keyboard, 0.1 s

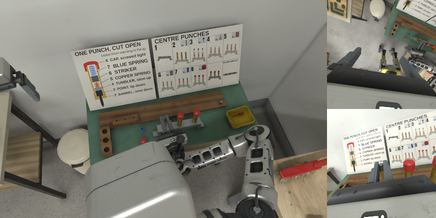R 1 865 406, -30 3 95, 96 0 30, 12. L -367 484 270, 0 100 0, 95 0 31, 110. Base. Camera 1024, 0 89 46, 100 0 0

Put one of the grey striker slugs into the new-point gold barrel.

R> z11
